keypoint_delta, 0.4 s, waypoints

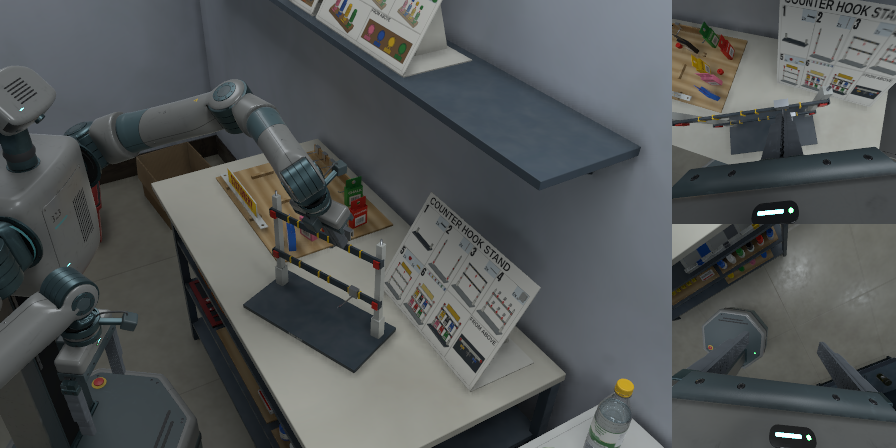R -431 986 788, 0 100 0, -12 0 -99, 128. L 7 938 1191, 29 88 37, 79 0 -62, 2. Base. Camera 1999, 0 60 80, 100 0 0

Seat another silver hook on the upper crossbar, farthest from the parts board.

R500499501 L512522487498500501505500496 B500500500
